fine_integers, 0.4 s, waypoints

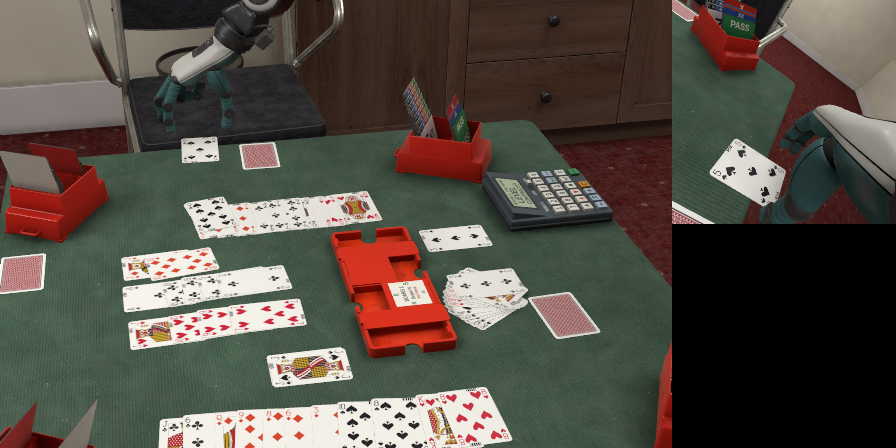R 1028 -537 36, 3 0 -100, 100 -4 3, 72, tips 15 3 124, 23 90 126, 7 91 125, -10 40 66. Camera 1093 1008 735, -16 -85 -50, -98 19 0
102811,-53728,3606,22539,21618,310,7213,1544,324,12418,2336,9004,12550,670,9070,12517,-983,4027,6628

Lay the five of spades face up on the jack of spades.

102820,-53706,2982,22535,21610,311,7208,1547,280,12416,2340,8981,12552,677,9045,12516,-970,4025,6562
